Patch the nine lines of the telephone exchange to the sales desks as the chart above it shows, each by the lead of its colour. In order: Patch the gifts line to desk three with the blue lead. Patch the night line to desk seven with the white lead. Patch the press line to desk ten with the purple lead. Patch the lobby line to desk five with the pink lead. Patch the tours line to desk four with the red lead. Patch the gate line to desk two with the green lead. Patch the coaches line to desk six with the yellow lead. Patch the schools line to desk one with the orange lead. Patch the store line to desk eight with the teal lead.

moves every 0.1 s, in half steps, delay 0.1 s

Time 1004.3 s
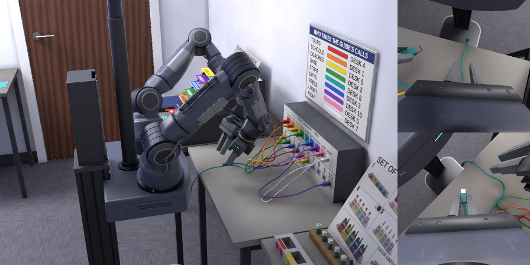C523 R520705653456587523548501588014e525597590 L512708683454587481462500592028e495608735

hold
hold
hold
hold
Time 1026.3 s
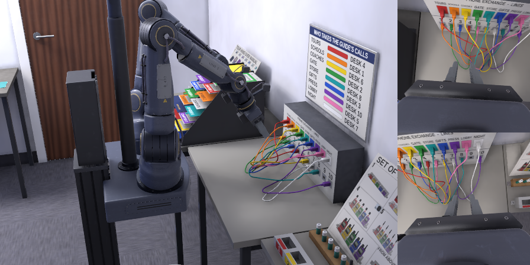C523 R551668634549587511522500402028e466570601 L540668684549586511522500402028e453571703

hold
hold
hold
hold
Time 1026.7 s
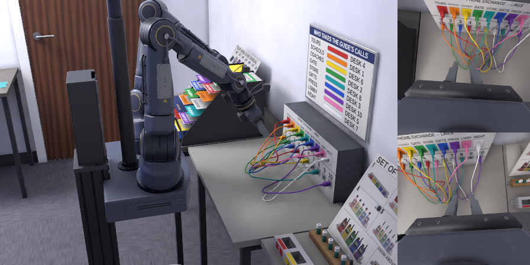C523 R551668634549587511522500402028e466570601 L540668684549586511522500402028e453571703

hold
hold
hold
hold
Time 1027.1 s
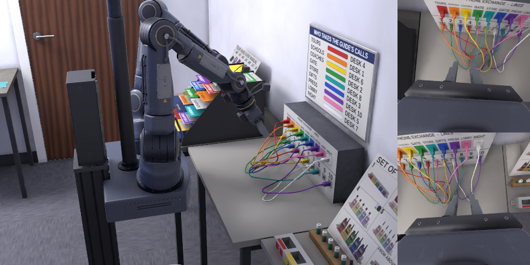C523 R551668634549587511522500402028e466570601 L540668684549586511522500402028e453571703

done
